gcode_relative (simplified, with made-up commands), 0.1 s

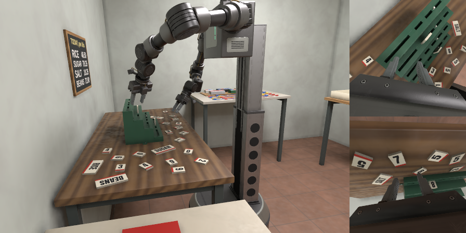R 340 -181 73, 60 20 -77, -31 95 1, 48. L 582 168 219, 26 -45 -86, -85 -52 1, 47. Base. Camera 520 1291 419, -11 -96 -25, -99 13 -4

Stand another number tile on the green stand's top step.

T1 G91 G1 X-2.8 Y-5.6 Z-8.8 A-0.3 B0.9 C0.3 S47.7
